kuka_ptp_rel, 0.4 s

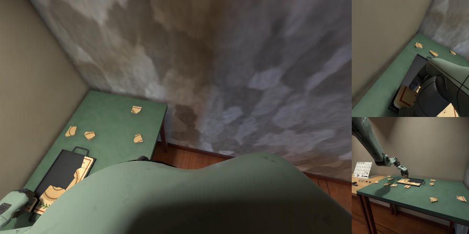R joints -58 38 53 -38 -95 111, 534 466 49, 14 11 -98, 62 -79 0, 30, tips 19 22 149, 19 89 150, 8 54 76, -14 51 68. Torso joints 744. Base. Camera 84 -42 849, 41 -33 -85, -62 -78 0

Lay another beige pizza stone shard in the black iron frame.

PTP_REL {A1 0.04, A2 0.34, A3 -2.33, A4 0.09, A5 1.59, A6 1.20}
GRIP(15.5)
